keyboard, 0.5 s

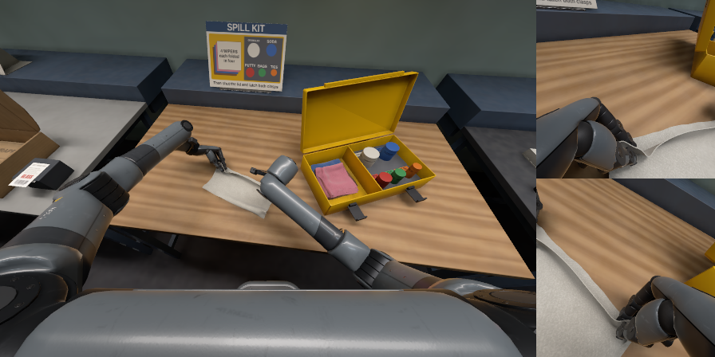R 16 633 381, -20 95 -24, 24 28 93, 0, tips 17 43 124, 24 55 126, 6 53 126, -14 43 56. L -202 625 496, 47 74 -49, -46 -27 -85, 0, tips 17 -37 125, 24 -51 125, 6 -50 126, -14 -43 56. Base. Head 0 55. Camera 656, 0 82 57, 100 0 0

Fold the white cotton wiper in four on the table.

R> d2 r1 w3 z24 thumb -2 -37 7 index 2 27 4 middle 0 27 4 ring 0 -2 8 L> d2 r1 w4 z22 thumb -3 35 7 index 2 -26 4 middle 0 -29 5 ring 0 1 8
